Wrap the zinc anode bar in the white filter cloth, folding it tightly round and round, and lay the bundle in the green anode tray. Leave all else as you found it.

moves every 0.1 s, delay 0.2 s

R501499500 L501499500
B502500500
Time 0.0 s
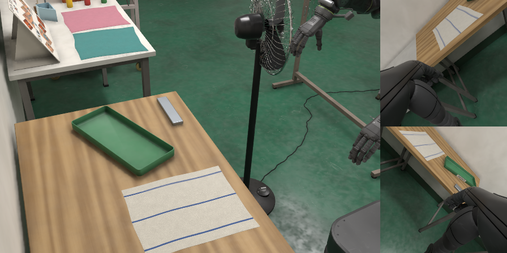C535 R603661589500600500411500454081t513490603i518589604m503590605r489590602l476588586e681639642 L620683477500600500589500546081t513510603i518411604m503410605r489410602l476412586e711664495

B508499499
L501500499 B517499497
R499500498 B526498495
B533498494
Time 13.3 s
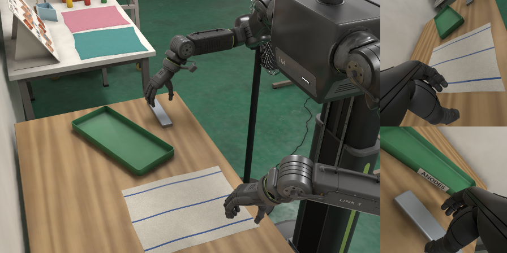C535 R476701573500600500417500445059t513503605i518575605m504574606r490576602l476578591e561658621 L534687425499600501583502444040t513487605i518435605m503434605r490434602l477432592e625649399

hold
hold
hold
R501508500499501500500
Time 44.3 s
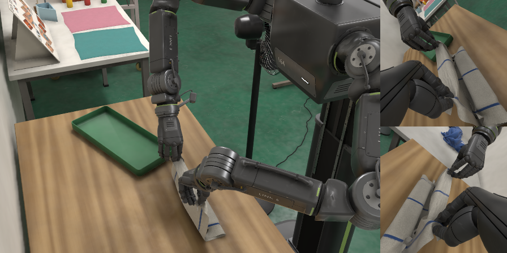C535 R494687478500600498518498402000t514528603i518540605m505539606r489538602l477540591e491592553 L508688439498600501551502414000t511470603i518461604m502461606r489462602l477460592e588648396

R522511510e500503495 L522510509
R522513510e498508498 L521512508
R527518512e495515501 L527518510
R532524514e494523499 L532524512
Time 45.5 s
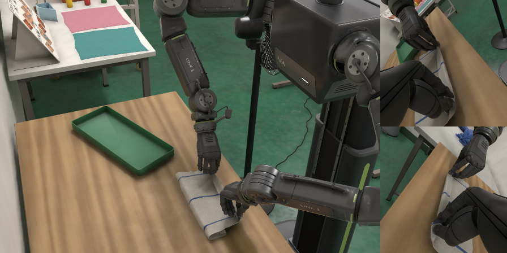C535 R518708487500600498518498402000t513529603i518539605m505540606r489538602l477540591e489605550 L532709448499600501551502414000t511469603i518461604m502461606r489462602l477460592e608648395

hold
hold
hold
R500500502t502519493i497486493r500501500l499500501 L501500499t504479491i497514493r500499500
R500500503t501508498i499498499m498501499r499509502l497508502 L501500498t503490497i499502499m500496500r499491502l498493502
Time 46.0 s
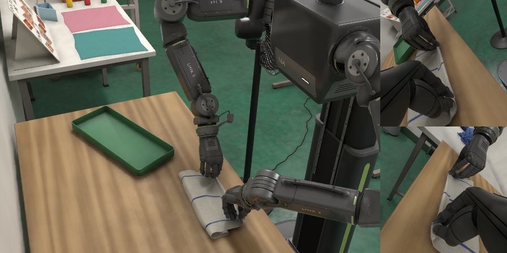C535 R519711488500600498518498402000t513529603i518539605m505540606r489538602l477540591e489610550 L533712449499600501550502414000t511469603i518461604m502461606r489462602l477460592e608650396

R499500505t500487502i501522503m498521501r498523503l496524503 L502500496t502513502i501476504m499477502r497472503l496475502
R499500506t500472502i500538502m499533501r499536501l500534499 L502499495t502529501i500465502m500462500r499463501l500465499
R499498506t500469501i500536499m499534499r500531498l502529497 L502498496t501533501i500464501m500466499r500472499l502470496
R499495505i499521498r502519497l503516496 L502495497t500522500i499479498m502481498r502486498l503483495
R499487504i499508498m500510498r502509498l502508497 L502487498t500509499i499489497m502492498r502492498l502493497
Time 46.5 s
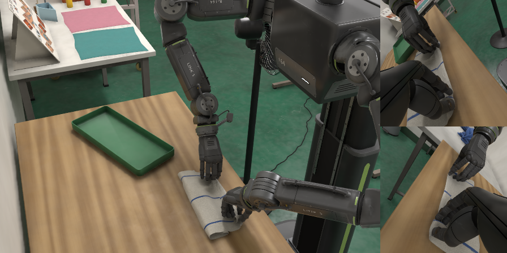C535 R519711489500600498518498402026t513520605i519558608m504558608r488560605l473562595e489610551 L534712447499600501551502414025t513480605i519444608m501441608r487438605l473438595e609649395

R499480503500501500500t499497500l501504498 L501479498500499500500l501495498
R495475502500508500500 L498475497500491500500
R491477501500518500500e500485512 L494476496500482500500i500499500
R486483499500529500500l500503499e499501518 L489483494500471500500
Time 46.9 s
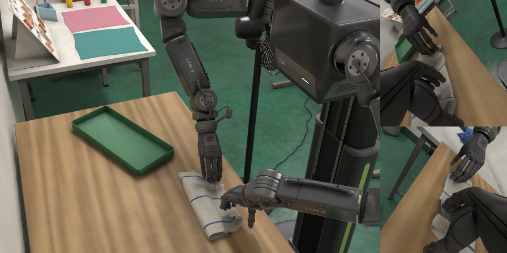C535 R518708490500600498518498402068t513499604i518579606m503579605r490580602l477579590e488606552 L534708446499600501551502414067t513501604i518422605m503421605r489421603l477423591e610647394

R483490498500538500500e498521524 L485490493500463500500
R480496498500542500500e498533525 L482495492500457500500
R479498498500544500500e499534518 L482497493500455501500
R479499498500545500500e500529505 L482497493500454501500
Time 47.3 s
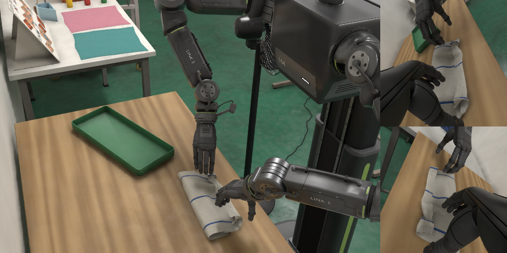C535 R514701489500600498489498401068t512499605i518580605m504580605r490580602l477580590e488605558 L531702444499600501573501432068t513501604i518420605m503420605r490420603l477419590e612644393

R479498497500545501500 L482497492500454501500
R479497496500545501500 L481497491500454501500
R479497496500544501500e502519482 L482497491500455501500
R482498496500540501500e502515480 L484498493499460501500
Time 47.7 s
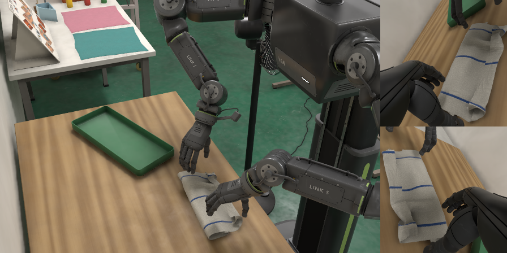C535 R507701488500600499440499420068t512499605i518580605m504580605r490580602l477581589e488615561 L524701441499600500598501479068t513501604i518420605m503420605r490420603l477419590e613653398

R485498497500533501500e502507478 L487498495499468500500
R492499498500521501500e501502484 L493499498499479500500
L497499499
R499499500
